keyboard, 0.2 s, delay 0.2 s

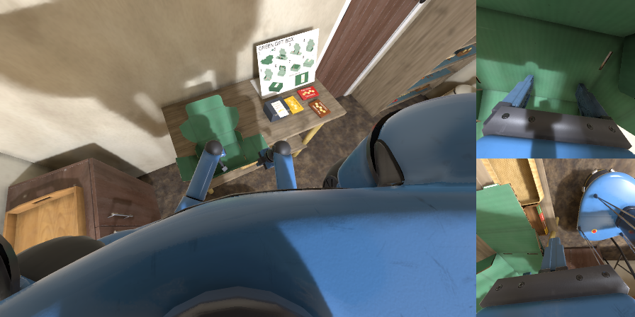R 116 807 312, -29 95 8, 38 19 -90, 0. L -126 817 356, -10 96 25, -92 0 -38, 83. Base. Head -16 67. Camera 1635, 0 92 39, 100 0 0

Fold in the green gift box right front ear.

R> a19 r7 w19
